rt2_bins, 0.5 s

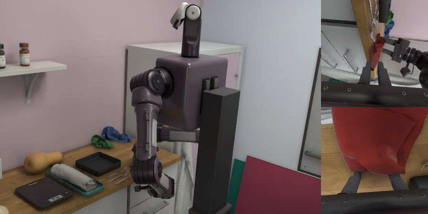R 432 -143 897, 31 -1 -95, 1 100 0, 60. L 251 -25 912, 80 -57 -21, 17 -12 98, 14. Base. Camera -739 1156 1708, 60 -75 -27, -77 -64 6

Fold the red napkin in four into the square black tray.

0 123 128 127 128 128 128 116 128 128 128 128 128 128 223 128 128 128
